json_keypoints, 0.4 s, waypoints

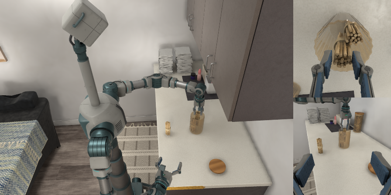R 380 -249 312, 40 91 -7, 91 -40 8, 96. L 625 243 172, 1 0 -100, -98 18 -1, 36. Base. Camera 316 -912 1299, -4 77 -64, 100 -1 -7
{"right": {"points": [332.0, -358.4, 320.5, 327.2, -225.9, 307.3, 433.3, -271.9, 316.5]}, "left": {"points": [623.7, 242.8, 291.8, 597.4, 247.6, 171.5, 652.4, 237.5, 172.1]}, "base": [0.0, 0.0, 0.000]}

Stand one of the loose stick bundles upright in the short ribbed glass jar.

{"right": {"points": [332.0, -358.4, 320.4, 327.3, -225.9, 307.3, 433.3, -271.9, 316.5]}, "left": {"points": [624.1, 246.7, 267.2, 592.7, 252.3, 146.9, 657.8, 240.3, 147.5]}, "base": [0.0, -0.2, 0.000]}
